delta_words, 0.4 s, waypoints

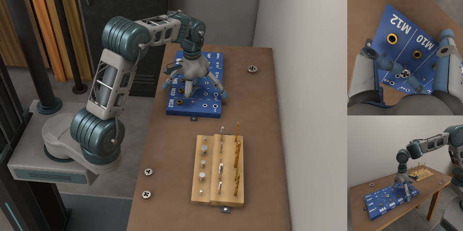R 56 949 1056, 6 100 -1, 31 0 95, 21, tips 0 -20 127, 110 0 149, 0 20 127, -109 0 149. Base. Camera 980, -1 71 70, 100 2 0

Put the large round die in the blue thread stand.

R right 1 down 4 close 3t500501500i502500499m500498499r499500499 B500500500
